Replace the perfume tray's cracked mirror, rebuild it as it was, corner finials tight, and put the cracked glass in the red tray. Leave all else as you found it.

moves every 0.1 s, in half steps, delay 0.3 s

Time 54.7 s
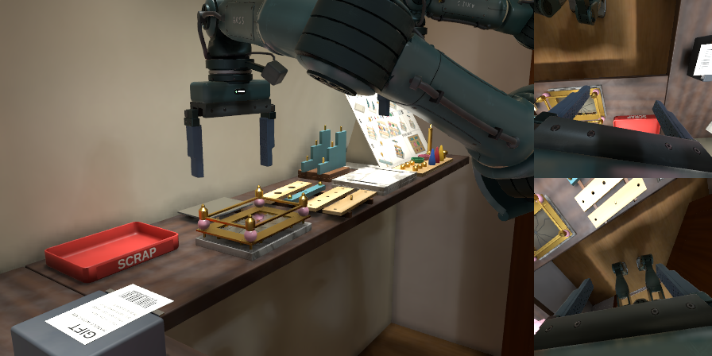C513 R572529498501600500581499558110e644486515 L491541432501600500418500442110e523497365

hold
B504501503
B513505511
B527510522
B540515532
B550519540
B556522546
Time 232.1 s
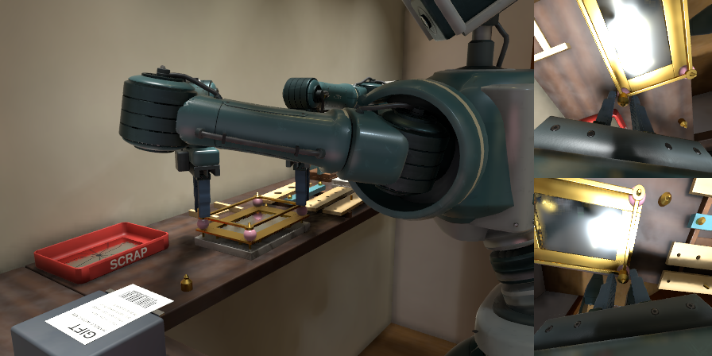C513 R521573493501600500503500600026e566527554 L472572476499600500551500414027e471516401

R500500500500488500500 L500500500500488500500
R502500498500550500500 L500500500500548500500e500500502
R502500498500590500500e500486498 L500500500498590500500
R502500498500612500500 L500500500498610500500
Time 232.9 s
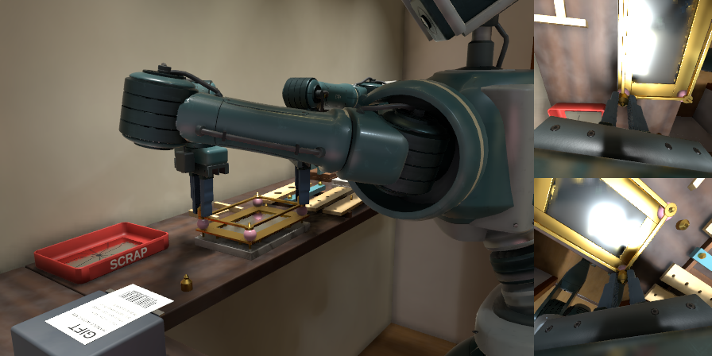C513 R521573494500600500503500600017e566525554 L472572476499600500551500414017e471516401

R502500500500616500500 L500500500498614500500
R502500500502616500500 L500500500498616500500
R502500500502616500500 L500500500498616500500
R502500500500616500500 L500500500498616500500e498506504
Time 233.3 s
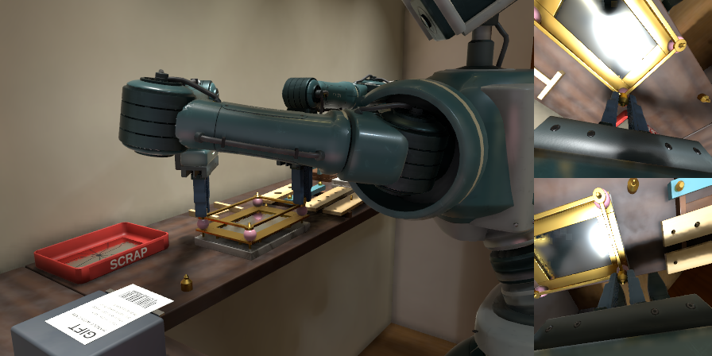C513 R521573493500600500576500565017e566524554 L472572476500600500470500405017e470517401

R502500500500618500500 L500500502498616502500
R504500500500618500500 L500500502498616502500
R504500500500618500500 L500498502498616502500e500502500
R504500500502616500500 L500498502498616500500
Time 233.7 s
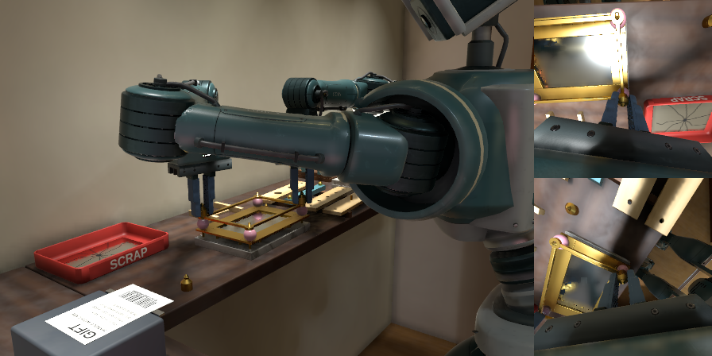C513 R521573493500600500599500488017e566522554 L472572476500600500410500457017e470519401

R504500500502618500500 L500498502500616500500
R504500500500616500500 L500498502500616502500
R504500500500616500500e504480500 L500498502500616502500e500502500
R506500499500616500500 L500498502500616502500
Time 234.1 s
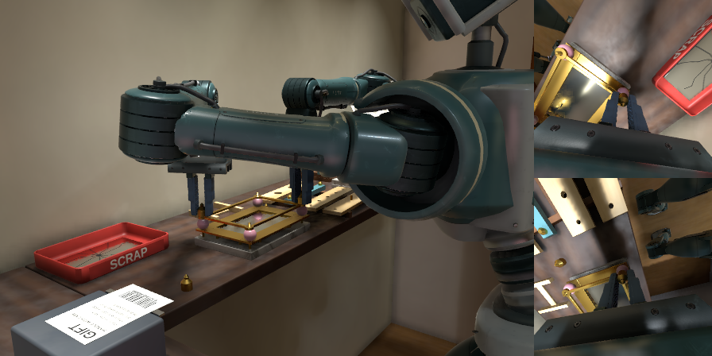C513 R520573494500600500558500419017e566520554 L472572476500600499407500538017e470521401

R506498497500616498500 L500498502500616500500
R506498497500618498500 L502498500498618500500e500500498
R504498498500616498500 L500498500498614502500
R504498498500616500500 L502498500500614502500
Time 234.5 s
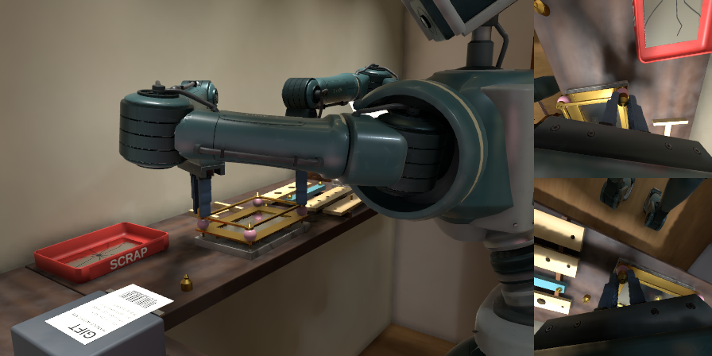C513 R520573494500600500479500402017e567516553 L472572476500600500466500594017e470522401

R504498498500616500500 L502498500500616500500
R504498496500616500500 L502498500498616500500e500500502
R504498496500616500500 L502498500498616500500
R504498496500584500500 L500498500498584500500
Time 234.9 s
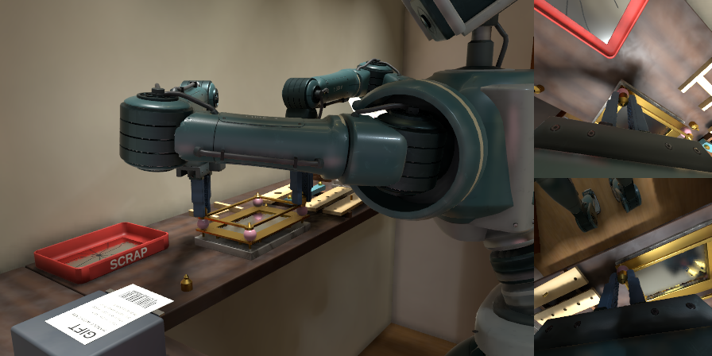C513 R521573494500600500414500449017e568513553 L472572476500600500545500589017e470523401

R502498496500540500500 L500498500500540500500
hold
hold
hold
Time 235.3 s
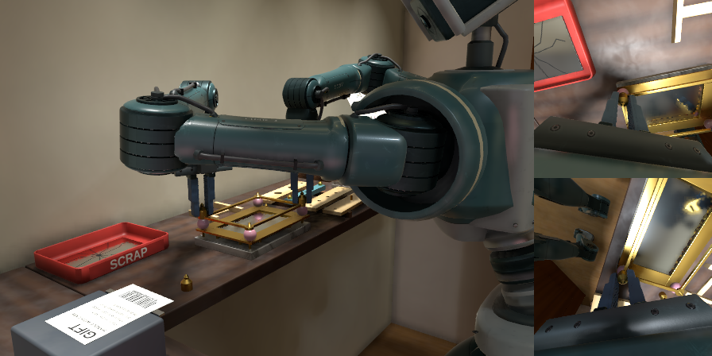C513 R521573494500600500401500514017e568510552 L472572476500600500591500540017e470523401

hold
hold
L500496498
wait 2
R502498496498484500510 L500496500500484500510
R502498496498464500509 L500496500500464500500
R502498498500430500500 L500496498500430500500
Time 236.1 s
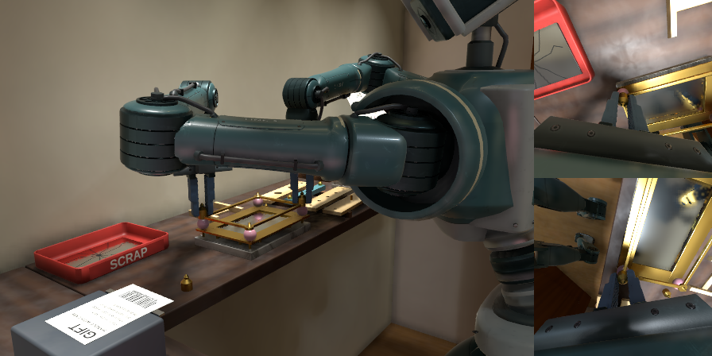C513 R521573494500600501401500516017e568510552 L472572476500600500592500539017e470523401

R500500500500402500500 L502500498500402500500e500494500
R500500500500388500500 L500502500502388500500
R500500500500386500500 L500502500502386500500e502490498
R500502500500384500500 L500502500500384500500
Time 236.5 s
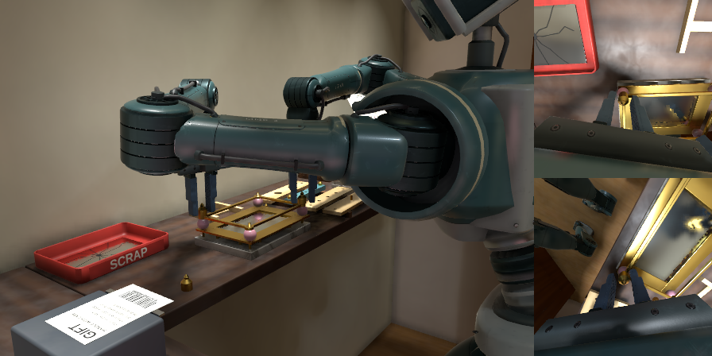C513 R521573493500600500404500471026e567512553 L472571476500600500565500576027e470523401

R500500500500384500500 L500500500500384500500
R500498502500384500500e498506500 L500498500502384500500
R500500500500384500500 L500500500502384500500
R500502500500384500500 L500500500502384500500e500494502
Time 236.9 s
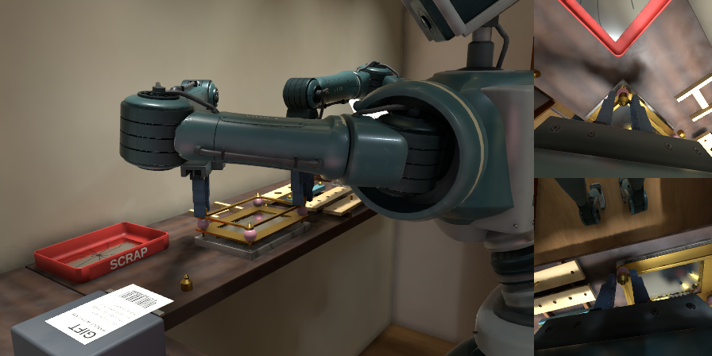C513 R521573493500600500456500410026e567516553 L472571476499600500489500599027e470522401

R500502500500384500500 L500502500500384498500
R500500500500384500500 L500500500502384498500e502488500
R500500500500384500500 L502500500502384500500
R500500500500384500500 L500498500502384500500
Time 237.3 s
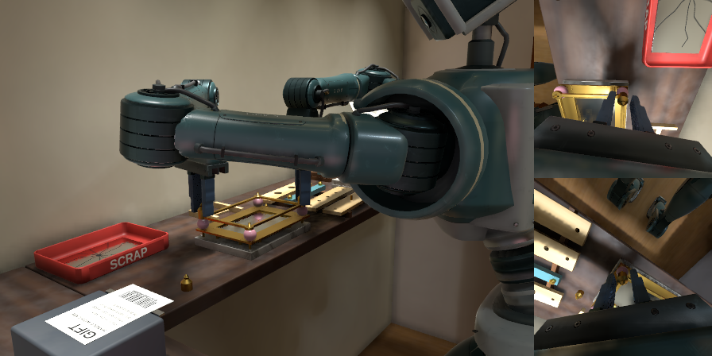C513 R521573494500600500537500407026e567518554 L472572476499600500419500558027e470521401

R500498500500384500500 L500500500500384500500
R500500500500384498500 L500500500502384498500e502490498
R500500500500386498500 L500500500502386500500
R500500500500384500500 L500498498502384500500
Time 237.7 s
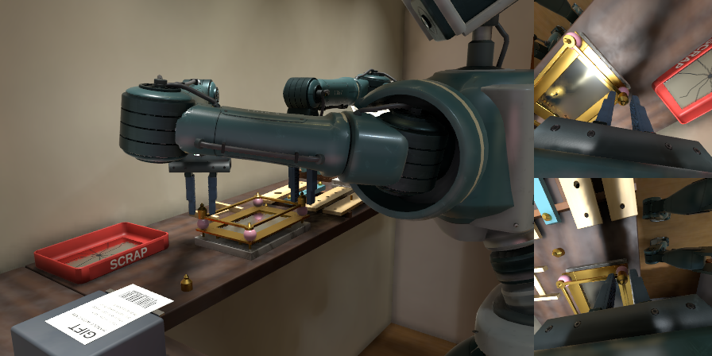C513 R521573493500600500594500465026e566521554 L472572476499600500402499479027e470519401

R500500500498384500500 L500500500500384500500
R500502500500382500500 L500500500502382498500e502490500
R500500500500384500500 L500500502502384500500
R500500500500384500500 L500500500502384500500
